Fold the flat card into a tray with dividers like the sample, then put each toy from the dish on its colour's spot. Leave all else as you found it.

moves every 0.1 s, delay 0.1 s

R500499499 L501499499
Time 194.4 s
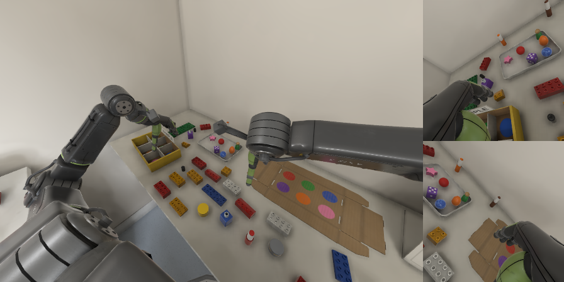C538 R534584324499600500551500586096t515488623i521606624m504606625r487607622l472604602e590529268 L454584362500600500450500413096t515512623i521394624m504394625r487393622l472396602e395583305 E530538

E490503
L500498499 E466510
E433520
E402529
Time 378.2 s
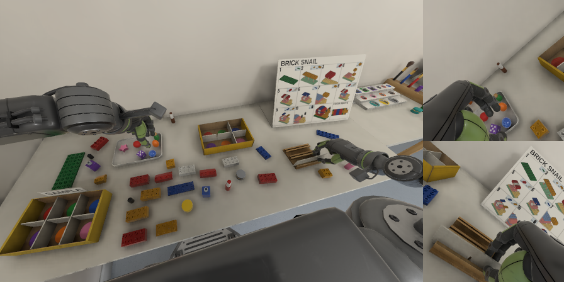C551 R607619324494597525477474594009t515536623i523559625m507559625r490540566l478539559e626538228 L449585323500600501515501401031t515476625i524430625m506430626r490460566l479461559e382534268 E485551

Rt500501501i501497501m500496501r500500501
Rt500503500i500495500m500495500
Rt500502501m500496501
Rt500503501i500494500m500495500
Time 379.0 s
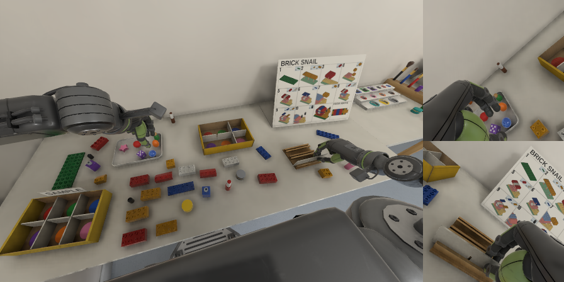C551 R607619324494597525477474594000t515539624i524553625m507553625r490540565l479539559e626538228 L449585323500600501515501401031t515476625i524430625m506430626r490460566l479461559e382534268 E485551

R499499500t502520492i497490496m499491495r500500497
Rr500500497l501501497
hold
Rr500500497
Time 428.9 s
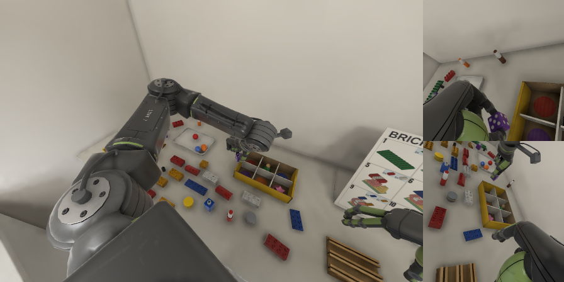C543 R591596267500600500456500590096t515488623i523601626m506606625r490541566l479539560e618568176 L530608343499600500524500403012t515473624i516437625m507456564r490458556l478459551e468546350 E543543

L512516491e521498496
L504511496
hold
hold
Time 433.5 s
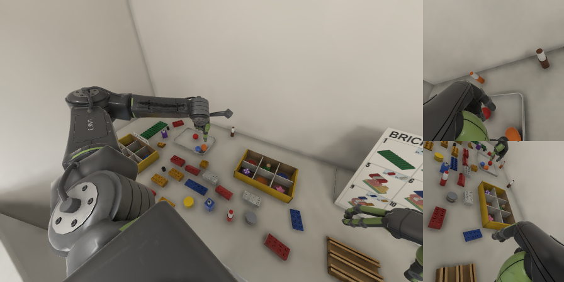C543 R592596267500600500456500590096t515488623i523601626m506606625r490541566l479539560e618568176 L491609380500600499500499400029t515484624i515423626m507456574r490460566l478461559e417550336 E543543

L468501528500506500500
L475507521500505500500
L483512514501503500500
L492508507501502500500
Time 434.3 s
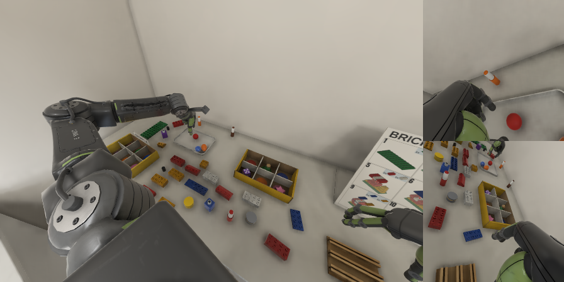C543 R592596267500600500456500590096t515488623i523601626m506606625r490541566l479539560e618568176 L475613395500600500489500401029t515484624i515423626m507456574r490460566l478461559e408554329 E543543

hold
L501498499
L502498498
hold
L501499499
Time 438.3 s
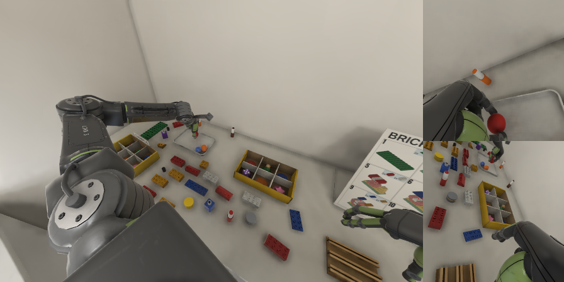C543 R592596267500600500456500590096t515488623i523601626m506606625r490541566l479539560e618568176 L478621396500600500489500401016t515476624i515435625m507456564r490459557l478459552e412553332 E543543

L518469488500509500500
L526478482500514500500
L533487478500517500500
L536494476500518500500
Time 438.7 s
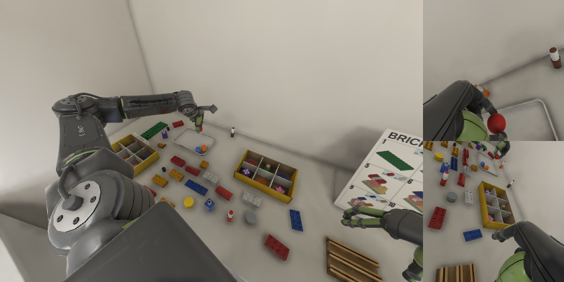C543 R592596267500600500456500590096t515488623i523601626m506606625r490541566l479539560e618568176 L486609391500600500477500403016t515476624i515435625m507455563r490458556l478458551e412552332 E543543

L538499475500518500500e514493509
L537500476500518500500e515491510
L537498476500518500500
L536499476499518499500
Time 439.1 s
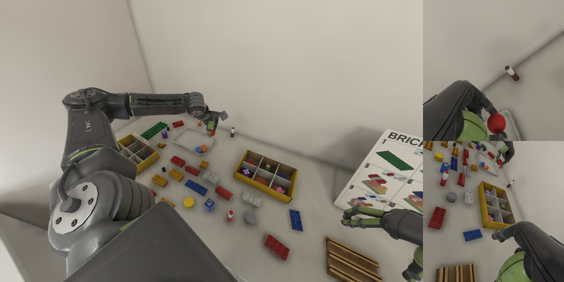C543 R592596267500600500456500590096t515488623i523601626m506606625r490541566l479539560e618568176 L502608381499600501451500413016t515476624i515435625m507455563r490458556l478458551e418549336 E543543

L536499475499518499500
L536499476500518500500
L537498476500518500500e526491512
L537499476500518499500e527492511
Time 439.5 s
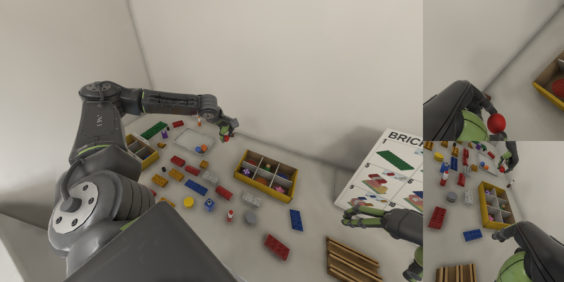C543 R592596267500600500456500590096t515488623i523601626m506606625r490541566l479539560e618568176 L519607370499600500429500430016t515476624i515435625m507455563r490458556l478458551e427547341 E543543

L536499476500518499500e528493510
L536499476500518500500e528493509
L534500477500518499500e529495508
L531504479500518499500
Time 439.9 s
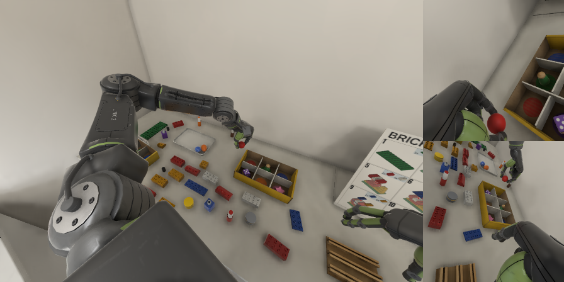C543 R592596267500600500456500590096t515488623i523601626m506606625r490541566l479539560e618568176 L535607360499600500412499452016t515476624i515435625m507455563r490458556l478458551e439543346 E543543

L523509484500515499500
L513515491500511500500
L505514496500507500500
hold
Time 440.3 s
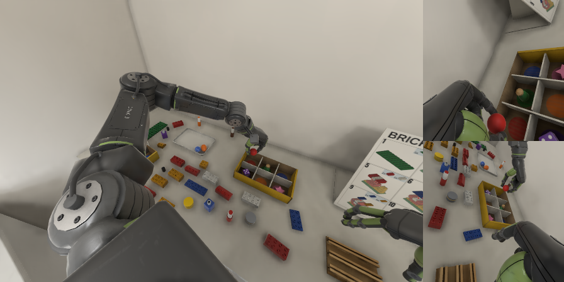C543 R591596267500600500456500590096t515488623i523601626m506606625r490541566l479539560e618568176 L546613353499600501403499474016t515476624i515435625m507455563r490458556l478458551e450544349 E543543

hold
L499499500500500499500
L499499500
hold
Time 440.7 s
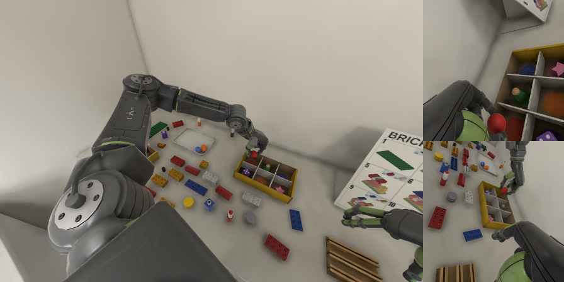C543 R591596267500600500456500590096t515488623i523601626m506606625r490541566l479539560e618568176 L546614353500600500403500476016t515476624i515435625m507455563r490458556l478458551e449544349 E543543

L499504499
L500514498
L501522498
L501525499
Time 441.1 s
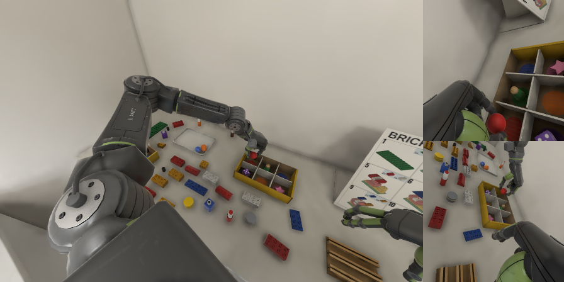C543 R592596267500600500456500590096t515488623i523601626m506606625r490541566l479539560e618568176 L546617353500600500403500476016t515476624i515435625m507455563r490458556l478458551e450546349 E543543

L500522499e507506501
Re500500500 L499517499500500500500e506505501
L499510499
L499503500
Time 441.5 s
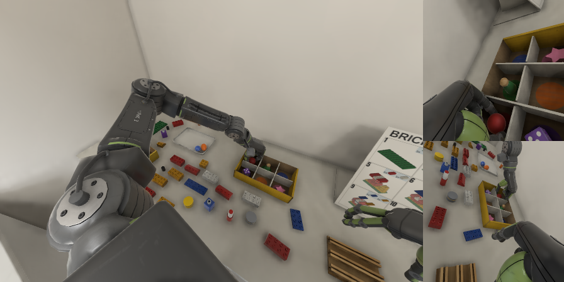C543 R591596267500600500456500590096t515488623i523601626m506606625r490541566l479539560e618568176 L546626353500600500403500476016t515476624i515435625m507455563r490458556l478458551e453549349 E543543

hold
hold
L499501500t500492498i501507498r500499500
L499500500t500497500i500502500
L499498499t500501500i500499500r500501500
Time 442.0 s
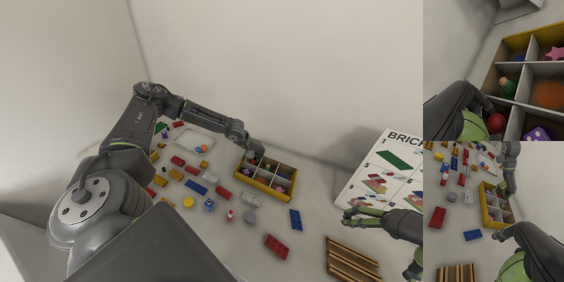C543 R592596267500600500456500590096t515488623i523601626m506606625r490541566l479539560e618568177 L547627353500600501403500476016t515476624i515435625m507455563r490458556l478458551e453550350 E543543

L498495499t500503500i500497500r500501500
L499488499t500503500
L499481499
L499476499t501500500i500498500m500501502r500500501l500501501
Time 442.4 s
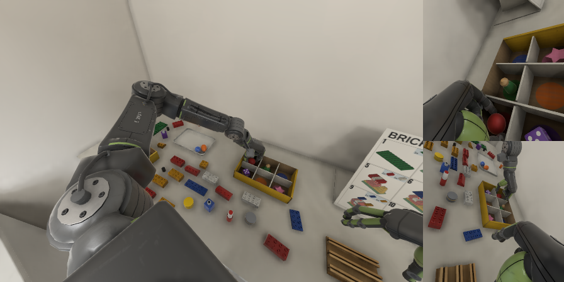C543 R591596267500600500456500590096t515488623i523601626m506606625r490541566l479539560e618568176 L546625353500600500403500476020t515479624i515432625m507455563r490459556l478458551e452549349 E543543

L498475500t500499500i500497500m500501505r500500504
L495478501m499500506r500499505l501502505
L490482502500499500500t500504500i500494500m499500506r500501506l501501503
L482484504500492500500t500504500m500500506l501502504
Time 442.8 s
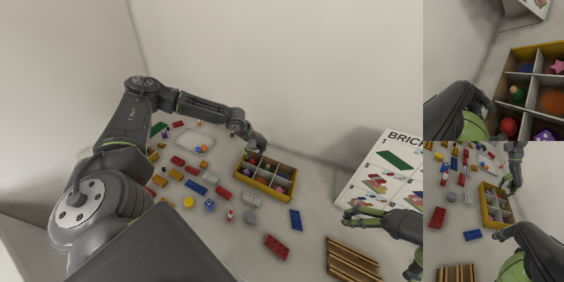C543 R591596267500600500456500590096t515488623i523601626m506606625r490541566l479539560e618568176 L545615353500600500403500476021t515479624i515429625m507456567r490459559l478459553e449545349 E543543

L474485506500485500500m500501504r500500502l500501504e476493493
L467490508500482500500m500500503r500500502
L464495509500481500500r500500502
L463498510500481501500m500500501r500500502l501500502
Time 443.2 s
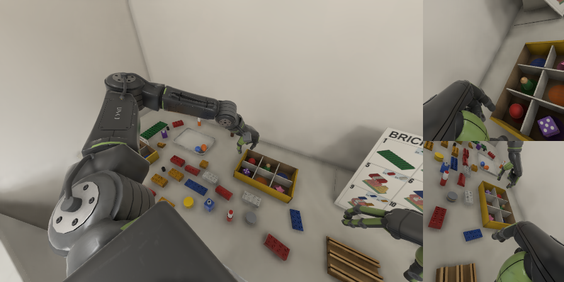C543 R591596267500600500456500590096t515488623i523601626m506606625r490541566l479539560e618568176 L535609356500600500409500458027t515482624i515424625m506456573r490459563l478461558e438543346 E543543

L463499510500481501500r500500502
L463499510500481500500
L463499509500482500500
L463499509500482501500
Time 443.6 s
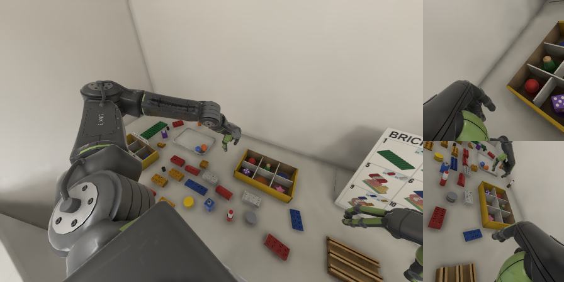C543 R592596267500600500456500590096t515488623i523601626m506606625r490541566l479539560e618568176 L519609361500600500425500433027t515483624i515424625m506456574r490459566l479461560e425547340 E543543

L463499509500481501500
L463499509500481501500
L463499509500482501500
L464499509500482500500
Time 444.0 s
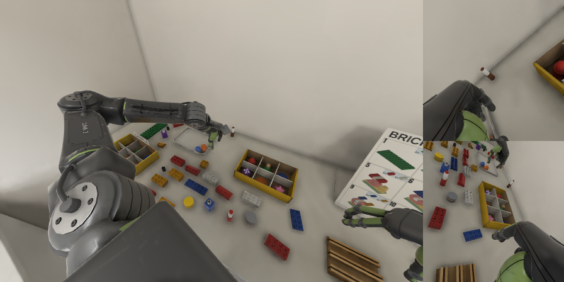C543 R592596267500600500456500590096t515488623i523601626m506606625r490541566l479539560e618568176 L502609365500600500447500415027t515483624i515424625m506456574r490459566l479461560e414551333 E543543

L464499509500481500500
L467501509500481501500
L471503508500482501500
L479508505501486501500
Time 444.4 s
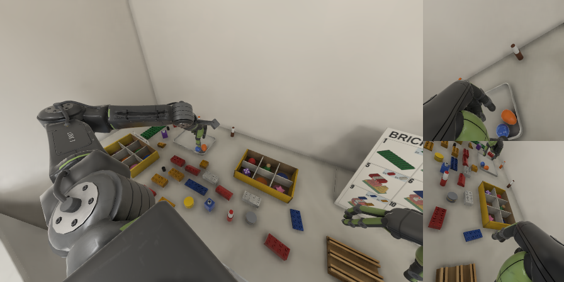C543 R592596267500600500456500590096t515488623i523601626m506606625r490541566l479539560e618568177 L487609369500600499474500404027t515483624i515424625m506456574r490459566l479461560e406555326 E543543

L487511503501490500500
L495507501500495500500
L499502500
hold
